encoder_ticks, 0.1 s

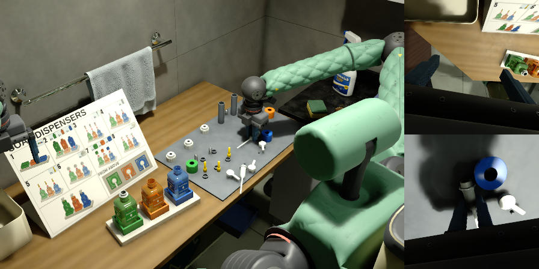R joints 123 55 -123 125 -80 78 -32, 621 -260 847, 0 -5 -100, -99 -11 0, 17. L joints 137 76 -106 105 -71 115 -149, 598 557 1137, 0 0 -100, 0 -100 0, 110. Torso joints 460. Camera -268 643 1776, 64 -48 -59, -60 -80 -1
3447,2676,648,3474,1142,2935,1680,17,3609,2911,838,3239,1240,3360,358,110,460

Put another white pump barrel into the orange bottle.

3453,2668,659,3470,1156,2943,1683,12,3609,2911,838,3239,1240,3360,358,110,460
